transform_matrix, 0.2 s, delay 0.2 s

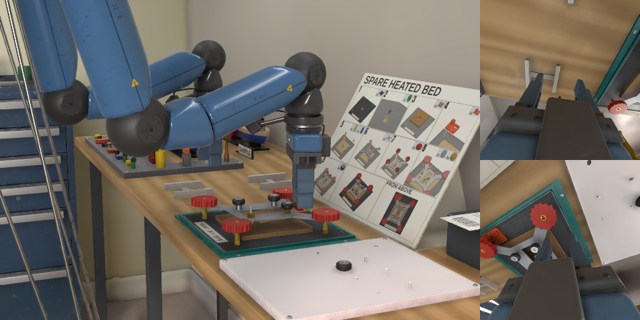R 489 -151 69, 0 0 -100, -30 -95 -1, 37. L 447 226 75, 0 1 -100, -1 -100 -1, 64. Base. Camera -97 -1289 405, 37 91 -20, 93 -38 0
right matrix: 0.953 -0.302 0.003 0.489 -0.302 -0.953 0.004 -0.151 0.001 -0.005 -1.000 0.069; gripper: 0.037
left matrix: 1.000 -0.009 -0.002 0.447 -0.009 -1.000 0.008 0.226 -0.002 -0.008 -1.000 0.075; gripper: 0.064
base: 0.000 0.000 0.000

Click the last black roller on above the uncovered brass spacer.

right matrix: 0.819 -0.574 0.000 0.482 -0.574 -0.819 0.003 -0.214 -0.002 -0.002 -1.000 0.068
